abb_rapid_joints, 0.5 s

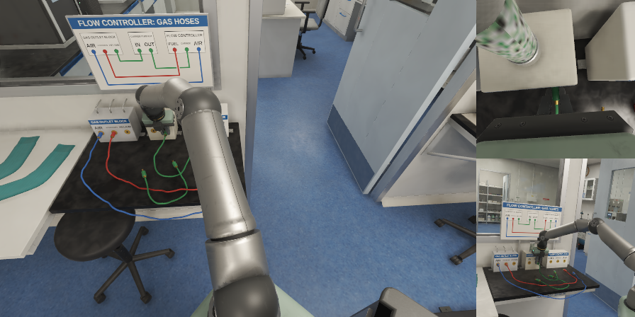R joints 36 57 29 64 -42 51 47, 707 -302 64, 23 -25 -94, -73 -68 0, 13. Torso joints 463. Base. Camera -18 89 676, 45 -54 -71, -77 -64 0
MoveAbsJ [36.5,56.9,29.0,64.0,-42.3,50.8,47.4], vmax, fine, tool0;
g_MoveTo 13.4;
Set_torso [462.7];
Set_base [0.0,0.0,0.0];

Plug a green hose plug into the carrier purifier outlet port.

MoveAbsJ [36.3,57.3,28.5,63.2,-42.7,50.0,47.3], vmax, fine, tool0;
g_MoveTo 0.4;
Set_base [0.1,0.0,0.0];
